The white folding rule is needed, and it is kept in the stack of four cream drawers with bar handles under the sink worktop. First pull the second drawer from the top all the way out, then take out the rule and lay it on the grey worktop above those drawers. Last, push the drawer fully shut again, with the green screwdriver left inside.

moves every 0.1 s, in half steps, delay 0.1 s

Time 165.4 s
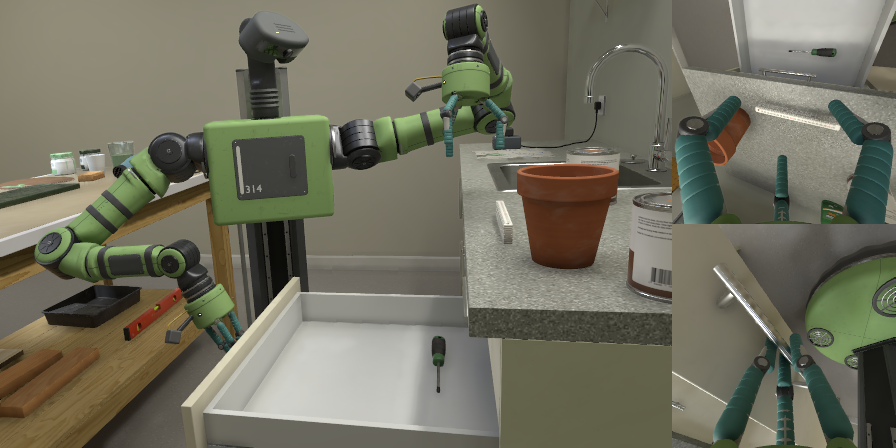C513 R443620488546588489414547520018e350570516 L553525483493595468470528591102e584511551

hold
hold
Re495486487
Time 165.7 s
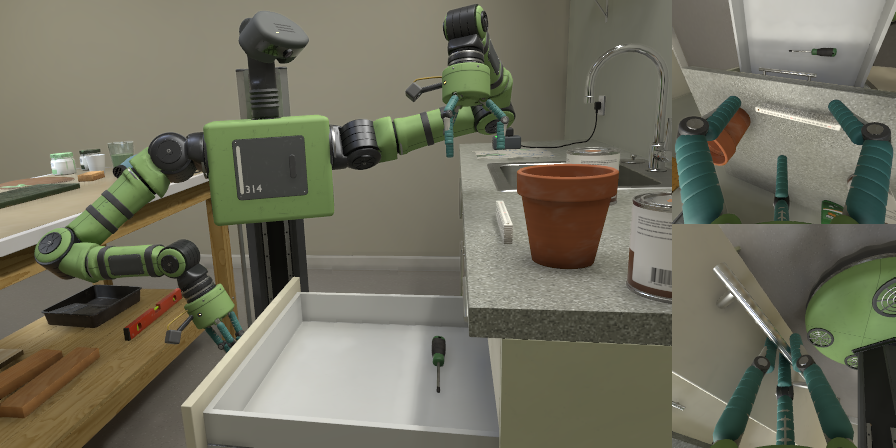C513 R443620488546588489414547520018e350570516 L553525482493595468470528591102e584511551

Re494472476
Re491462466
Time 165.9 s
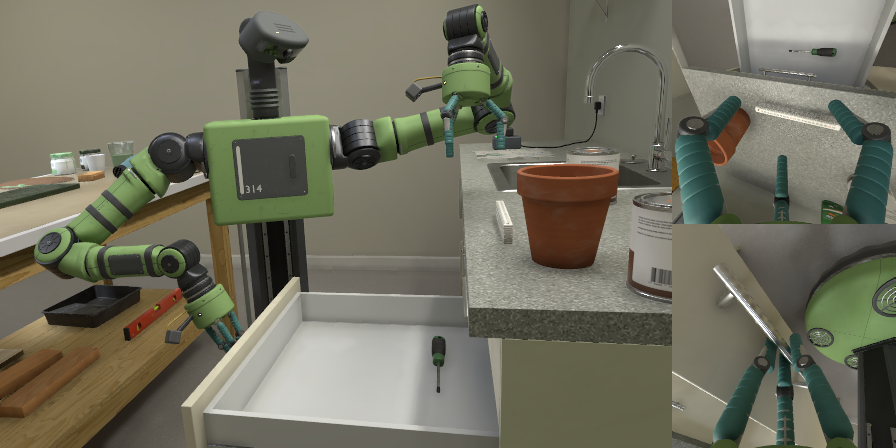C513 R443620488546588489414547520018e350570516 L553525482493595468470528591102e584511551

Re492458464
Re495458464
